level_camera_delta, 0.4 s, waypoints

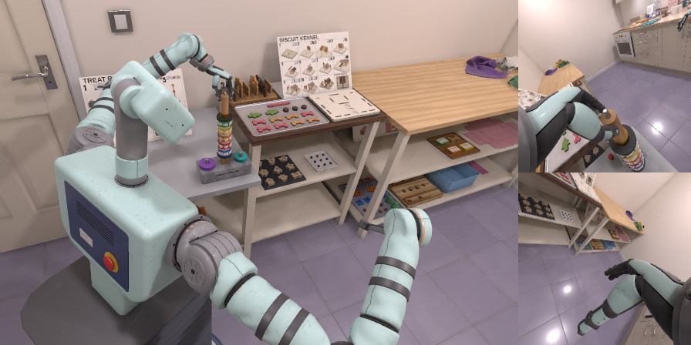R 380 675 518, 0 100 0, 63 0 78, 81, tips 13 -10 103, 18 89 104, 3 90 105. L -76 595 1078, 13 92 -36, -97 4 -23, 13, tips 13 -22 105, 13 -56 106, 5 -38 53. Base. Camera 942, 5 65 75, 100 -8 0

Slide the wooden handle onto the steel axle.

Rt500500500i500500500 L500500500500500500505t500505500i500495500m500500500 B500500500
